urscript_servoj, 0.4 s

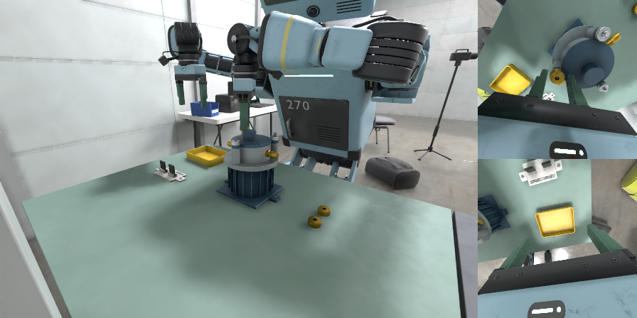R joints 141 62 -96 118 -74 97 -124, 429 -296 222, 0 0 -100, 0 -100 0, 110. L joints 123 5 -82 93 95 -98 -149, 440 -50 182, 0 -1 -100, 84 54 0, 38. Torso joints 384. Base. Camera 915 335 311, -71 -61 -36, -65 76 -1
servoj([2.4693, 1.0874, -1.6768, 2.0625, -1.2908, 1.7006, -2.1577]) # right
rq_move(0) # right
servoj([2.1433, 0.0957, -1.4272, 1.6275, 1.6495, -1.7080, -2.6033]) # left
rq_move(167) # left
set_torso([0.384])
set_base([0.000, 0.000, 0.0000])

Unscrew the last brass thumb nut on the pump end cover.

servoj([2.1326, 0.0974, -1.4334, 1.6327, 1.6380, -1.7005, -2.6025]) # left
